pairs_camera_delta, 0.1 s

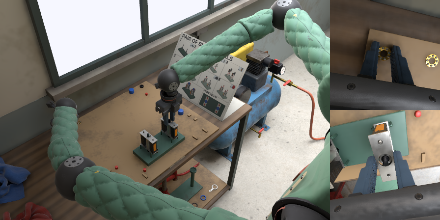R 18 43 1329, 1 74 67, 70 -48 52, 27. L -467 87 1447, -31 45 84, 72 -46 51, 19. Camera 1050, -1 -75 -66

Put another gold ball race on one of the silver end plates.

R: position x=+0 y=+2 z=+3 rotation rx=-0.1 ry=-0.8 rz=-0.7 grip=-27 | L: position x=+0 y=+0 z=+1 grip=-19
